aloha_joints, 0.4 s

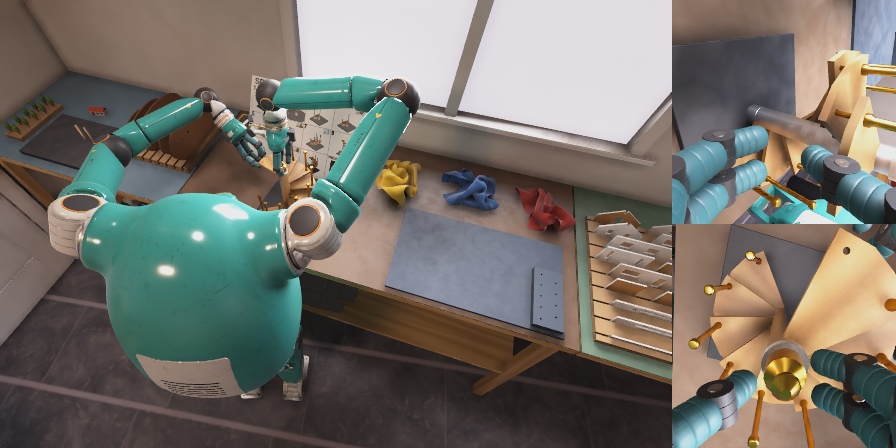R joints 114 61 -88 121 108 -78 84, 364 -110 232, 1 1 -100, 100 -6 1, 32, tips 0 -25 145, 12 24 147, -12 24 147. L joints 75 37 -55 77 -61 79 -73, 448 -24 166, -39 -66 -64, -32 -55 77, 19, tips 0 19 145, 12 -18 146, -12 -18 146. Torso joints 478. Base. Camera -369 -296 992, 57 3 -82, 5 -100 0
[1.304, 0.645, -0.952, 1.341, -1.065, 1.376, -1.270, 0.15, 0.000, 0.019, 0.145, 0.012, -0.018, 0.146, -0.012, -0.018, 0.146, 1.991, 1.065, -1.529, 2.115, 1.883, -1.363, 1.471, 0.26, 0.000, -0.025, 0.145, 0.012, 0.024, 0.147, -0.012, 0.024, 0.147, 0.478, 0.000, 0.000, 0.000]

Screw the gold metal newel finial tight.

[1.307, 0.646, -0.952, 1.346, -1.065, 1.374, -1.266, 0.19, 0.000, 0.022, 0.146, 0.012, -0.018, 0.146, -0.012, -0.018, 0.146, 1.912, 1.063, -1.432, 2.111, 1.852, -1.424, 0.554, 0.26, 0.000, -0.025, 0.145, 0.012, 0.025, 0.147, -0.012, 0.024, 0.146, 0.477, 0.000, 0.000, 0.000]
